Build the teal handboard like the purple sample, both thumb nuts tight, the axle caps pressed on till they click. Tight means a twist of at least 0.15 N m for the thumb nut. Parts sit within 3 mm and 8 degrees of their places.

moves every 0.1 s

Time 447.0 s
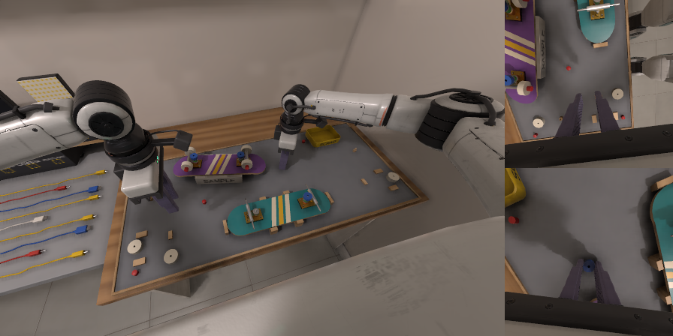C552 R530629357500600500476500403024e588546313 L452600301500600500528500404026e388536261

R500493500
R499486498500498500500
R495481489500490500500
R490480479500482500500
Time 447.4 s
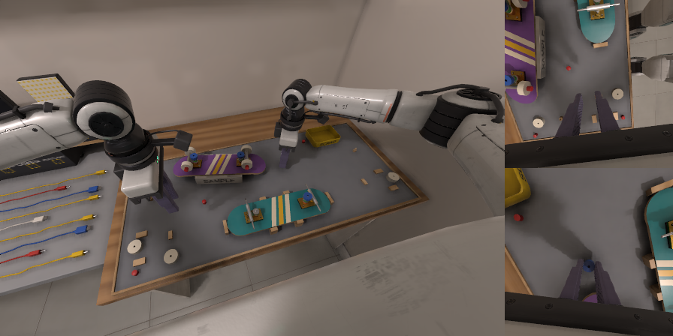C552 R529624355500600500483500402024e590544312 L452600301500600500528500404026e388536261

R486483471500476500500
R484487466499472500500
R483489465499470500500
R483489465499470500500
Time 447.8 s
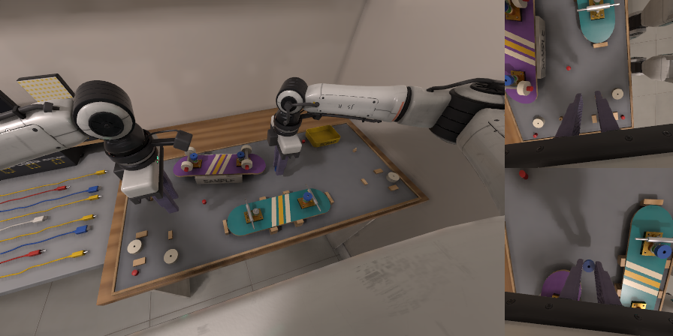C552 R522618341500600501524501403024e591541312 L452600301500600500528500404026e388536261

R483489465499470500500
R483489464499470499500
R483489465500470499500e491492505
R483489465500471500500
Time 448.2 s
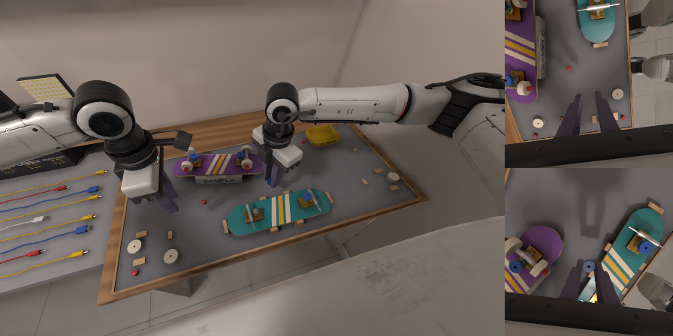C552 R515613325500600501565500424024e588539314 L452600301500600500528500404026e388536261

R483489465499471500500
R483489465499471500500
R483489467499472500500
R485492470499474500500
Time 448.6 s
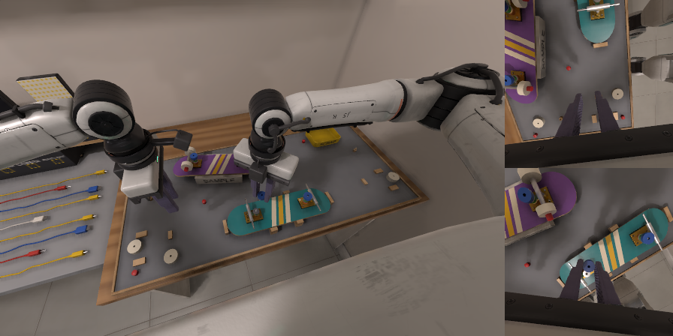C552 R507608310500600500591500460024e582537316 L452600301500600500528500404026e388536261

R490501480500482500500
R495508490500491500500
R499508496
hold
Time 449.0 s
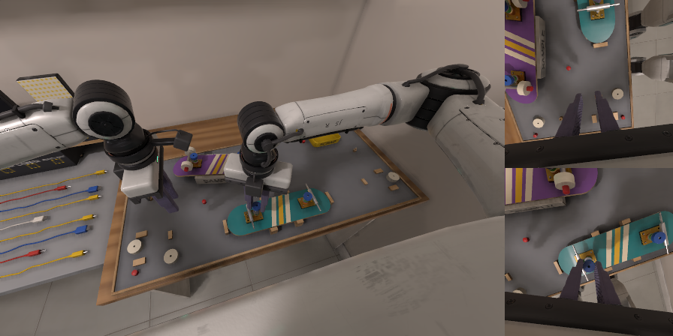C552 R504609304500600500597500477024e578538317 L452600301500600500528500404026e388536261

R500500500
hold
hold
R500502500
R499505501
